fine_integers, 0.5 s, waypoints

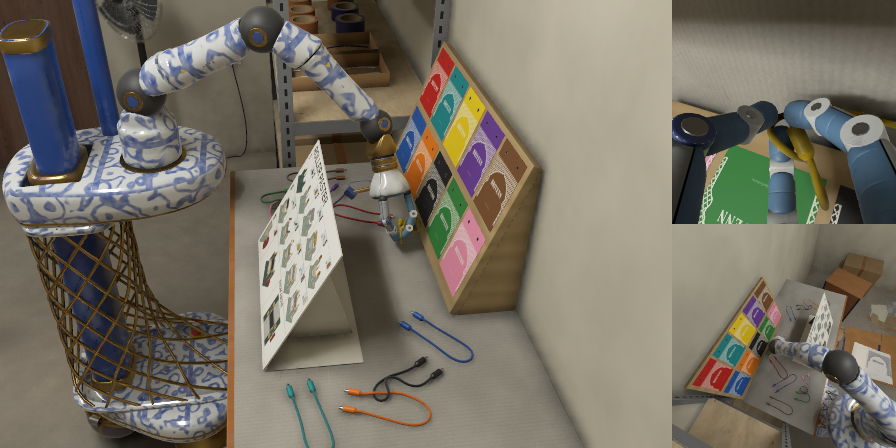R 622 -259 54, 14 -47 -87, 60 74 -30, 7, tips 0 -14 146, 10 3 147, -10 4 146. Base. Camera 328 -1496 963, 10 81 -57, 99 -12 -1
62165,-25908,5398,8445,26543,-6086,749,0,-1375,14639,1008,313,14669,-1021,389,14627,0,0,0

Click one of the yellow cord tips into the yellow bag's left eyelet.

61611,-32509,3596,1847,28741,-11440,0,0,-1369,14639,0,239,14248,-47,356,14221,3,-7,-1
